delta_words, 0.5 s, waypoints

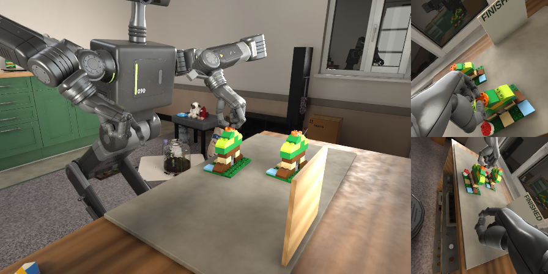R -215 228 614, 0 100 -1, 95 0 32, 0, tips 33 78 94, 29 110 121, 5 41 64, -10 37 59, -22 38 55. L 80 239 816, 0 100 -1, -83 1 55, 0, tips 17 -36 105, 18 -59 107, 6 -44 75, -10 -40 66, -22 -39 60. Base. Camera 1117, 0 31 95, 100 -1 0

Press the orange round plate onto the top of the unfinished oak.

R right 1 near 1 tipaway 0t500500500i500499500m500500500r500500500l500500500 L right 1 up 13 near 2 tipaway 1 open 30t499520503i497481502m500500500r500500500l500500500 B500500500
